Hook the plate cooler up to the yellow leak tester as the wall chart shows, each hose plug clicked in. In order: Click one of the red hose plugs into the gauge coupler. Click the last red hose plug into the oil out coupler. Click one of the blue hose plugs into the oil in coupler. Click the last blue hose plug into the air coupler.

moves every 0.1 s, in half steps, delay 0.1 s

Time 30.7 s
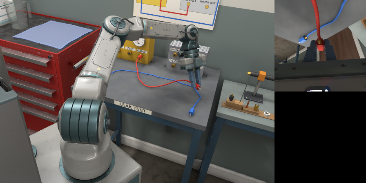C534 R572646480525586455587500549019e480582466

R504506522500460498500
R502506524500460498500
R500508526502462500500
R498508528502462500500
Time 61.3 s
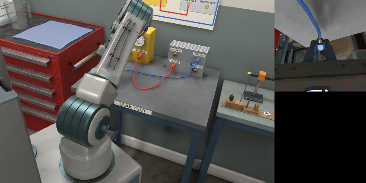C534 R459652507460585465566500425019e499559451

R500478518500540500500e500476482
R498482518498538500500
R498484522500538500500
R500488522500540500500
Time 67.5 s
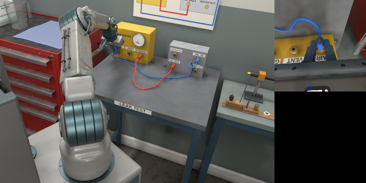C534 R477653571520586547408500540019e447575463

R502500508
R500500500506500498500
R496500492502500500500
R496500492
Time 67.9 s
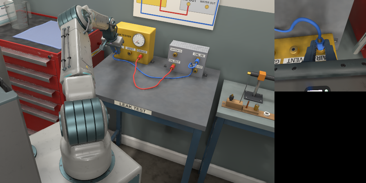C534 R477653571520585549408500539019e446573461

hold
hold
R498500494498500500523
R498500496
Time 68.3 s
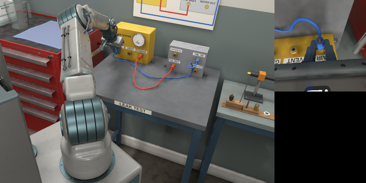C534 R477653571520585549408499539019e446573461

hold
hold
R502500500
hold
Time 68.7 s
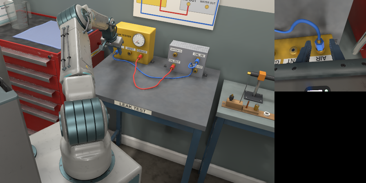C534 R477653571520585548408500539042e446573461

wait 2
R500490494
R496478486
R488460472
R482446460500500500540
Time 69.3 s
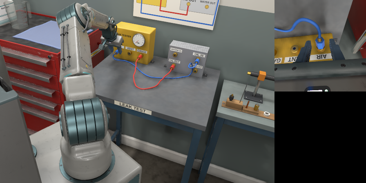C534 R476651570520585548408500539042e446570460

R478436446500502500540
R476436438500502500540
R474438434498500498512e466434440
R472444430e468438436
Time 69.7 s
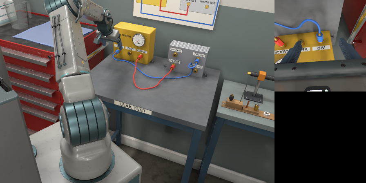C534 R471636557520585549408500539091e438553447

R472454432e474444436
R478462436e480452442
R484474454e486466456
R488484472e492480474
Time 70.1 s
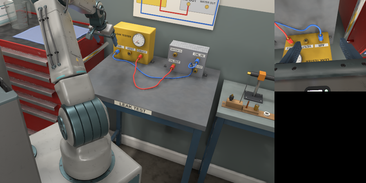C534 R465627543521585548408500539091e434542435

R496494488e496492488
Re498498496
R500500500
hold
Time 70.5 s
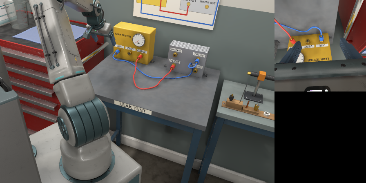C534 R464625541521585548408501539091e434541433

hold
hold
hold
hold
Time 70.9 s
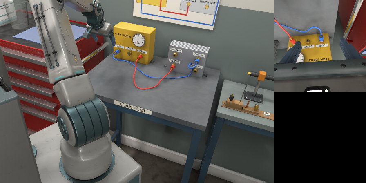C534 R464625541521585548408501539091e434541433

hold
hold
hold
hold
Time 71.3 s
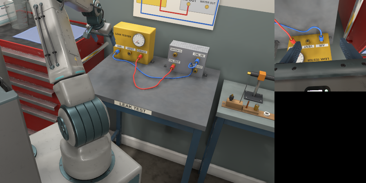C534 R464625541521585548408501539091e434541433

done
